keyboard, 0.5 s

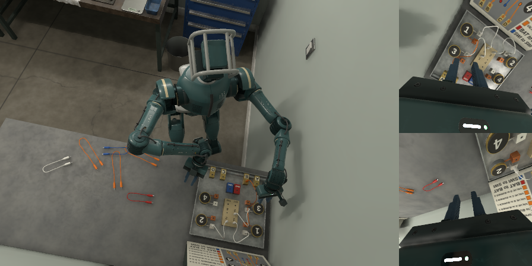R 98 1222 281, -26 81 -52, 90 0 -44, 27. L 457 1161 185, 5 95 -31, -98 0 -17, 30. Base. Camera 2203, 11 91 41, 99 -12 0

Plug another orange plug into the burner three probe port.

R> a8 f2 k7 q17 j2
